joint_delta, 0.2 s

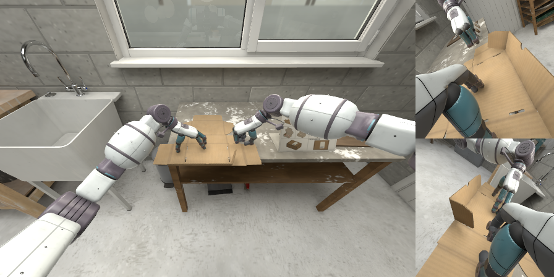R joints 108 47 -92 85 117 -57 -63, 761 -170 821, 0 3 -100, 2 100 3, 0, tips 24 30 133, 30 52 80, 8 50 80. L joints 71 27 -35 88 71 -81 -44, 766 92 791, 0 -2 -100, -21 98 -2, 119, tips 22 10 152, 30 -130 153, 6 -130 154. Torso joints 405. Base. Head 0 43. Camera 227 0 1361, 73 0 -68, 0 -100 0

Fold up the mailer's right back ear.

R517423479379478451470499t500499500i500500500m500500500 L502497495488498498494499t497498500i500500500m500498501 T498 B500500500
